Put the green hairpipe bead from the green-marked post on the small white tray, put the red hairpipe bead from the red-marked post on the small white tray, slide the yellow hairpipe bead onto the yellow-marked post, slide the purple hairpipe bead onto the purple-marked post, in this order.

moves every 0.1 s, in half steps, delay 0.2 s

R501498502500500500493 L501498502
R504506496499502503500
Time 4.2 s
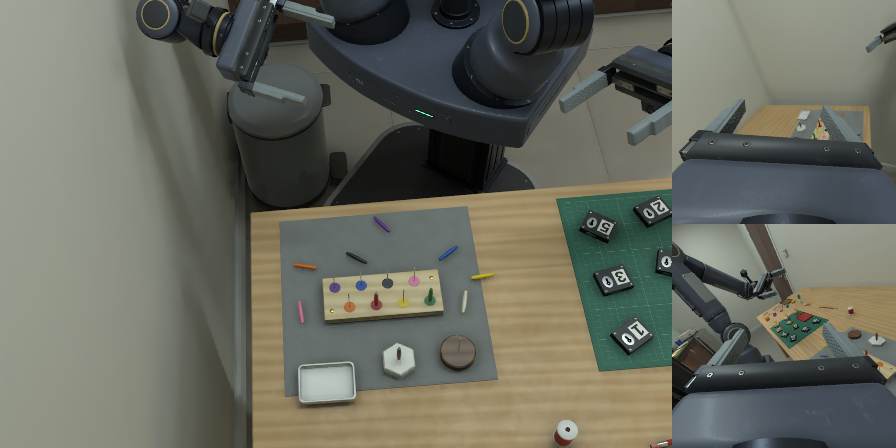C559 R478708443593507465465535413110e443654521 L565703410417507444452540578110e581644487

R513520487499504507473
R525542470501510515500
R537562453501516524470
R547580437502518530500
R550588430503520534479
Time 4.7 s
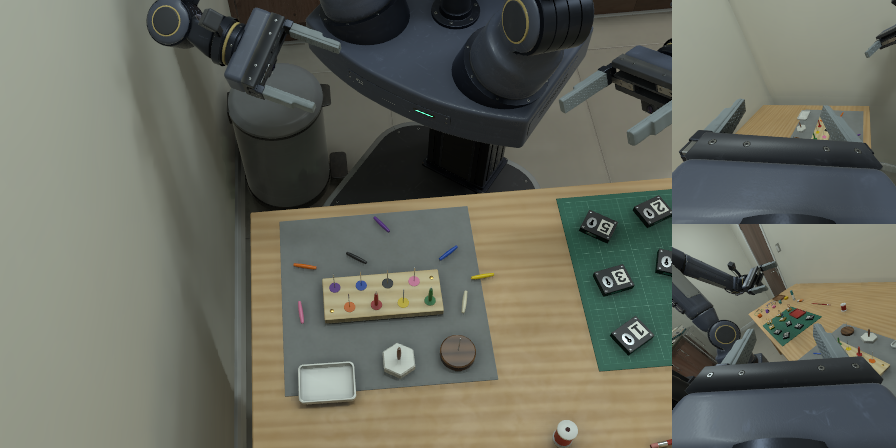C559 R482714439591514460458532415076e444654520 L565703410417507444452540578110e581644487

R552592430506520535500
R552592430509520536483
R551592428509520536500
R549590429508520534487
R552590430510520533500
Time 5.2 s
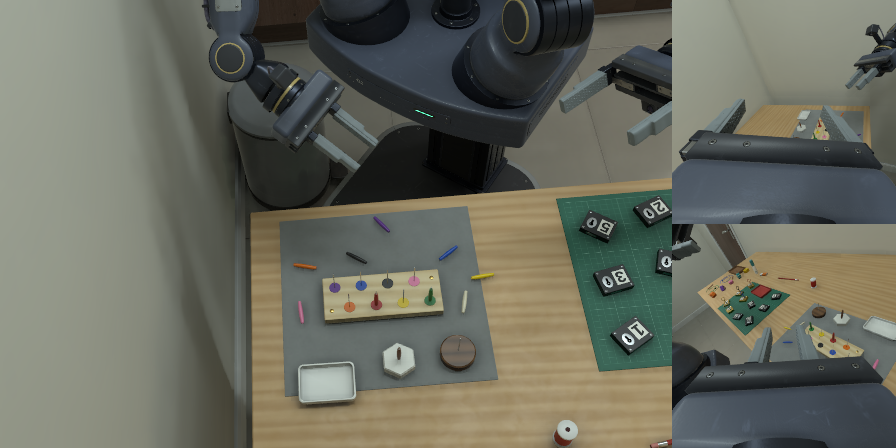C559 R495737420575542448437520425032e449656507 L566703410417507444451540578110e581644487

R550590430510520533497e566528422
R550588430512518532500
R550590430513516531500
R545582438513516527500
R534566452511514522500
